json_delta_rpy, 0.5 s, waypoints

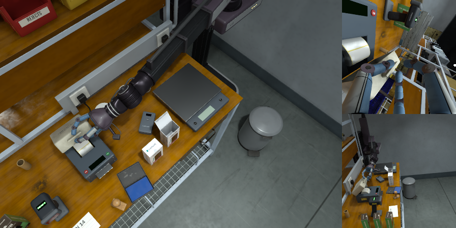R 165 -1009 215, -18 -92 -34, -20 -31 93, 25, tips 0 -20 147, 18 10 147, -18 10 147. Camera 650 -1013 1090, -32 33 -89, 70 72 1

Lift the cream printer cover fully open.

{"arm": {"position": {"x": -37.9, "y": -10.0, "z": 4.2}, "rotation": {"roll": -2.6, "pitch": -10.5, "yaw": -1.2}, "grip": 0.18, "thumb": {"thumb_x": 0.0, "thumb_y": 0.4, "thumb_z": 0.0}, "index": {"index_x": 0.3, "index_y": 0.2, "index_z": 0.1}, "middle": {"middle_x": -0.3, "middle_y": 0.2, "middle_z": 0.1}}}
